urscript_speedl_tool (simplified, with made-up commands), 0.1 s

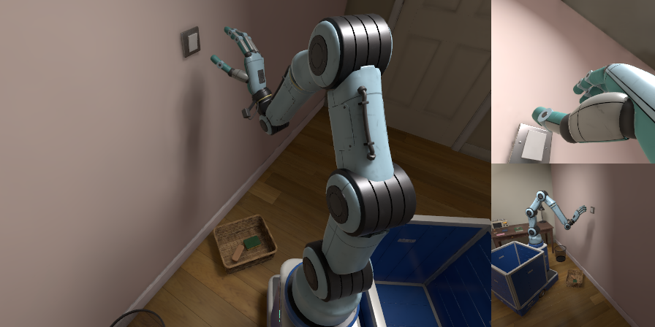R -62 371 873, -79 -13 59, 26 -96 13, 57, tips 66 48 141, 27 128 145, 5 119 152, -16 107 146, -35 101 129. Camera 1460, 1 70 72, 100 -1 0

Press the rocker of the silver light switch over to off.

speedl(in_tool([0.000, 0.000, 0.000, 0.00, 0.00, 0.00]), a=5)
rq_move(171)
set_thumb([-0.108, 0.159, -0.111])
set_index([-0.001, 0.012, -0.014])
set_middle([0.004, 0.066, -0.051])
set_ring([-0.007, 0.125, -0.095])
set_little([-0.035, 0.145, -0.109])
